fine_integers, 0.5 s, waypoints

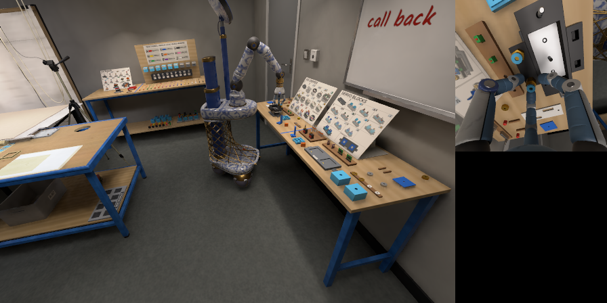R 422 64 801, 1 0 -100, -89 46 0, 27, tips 0 -21 146, 19 11 147, -19 11 146. Base. Camera 429 -1674 1392, -25 81 -53, 97 24 -9
42169,6432,80072,-16227,26850,-50,2706,0,-2138,14636,1891,1087,14658,-1854,1069,14629,0,0,0

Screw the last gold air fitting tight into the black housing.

42127,6359,80143,-21367,22968,-19,1382,0,-1452,14638,1160,666,14672,-1222,749,14643,-1,-2,-1
